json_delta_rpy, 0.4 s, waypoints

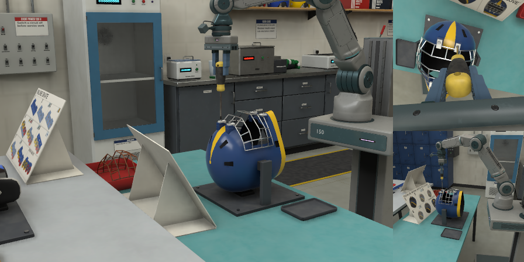R 589 -191 1196, 1 0 -100, 16 -99 0, 31. Base. Camera 1641 933 1331, -63 -75 -22, -77 64 -1

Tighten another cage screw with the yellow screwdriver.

{"arm": {"position": {"x": -1.3, "y": 0.5, "z": -4.1}, "rotation": {"roll": -0.3, "pitch": 0.5, "yaw": -54.0}, "grip": 0.20}}
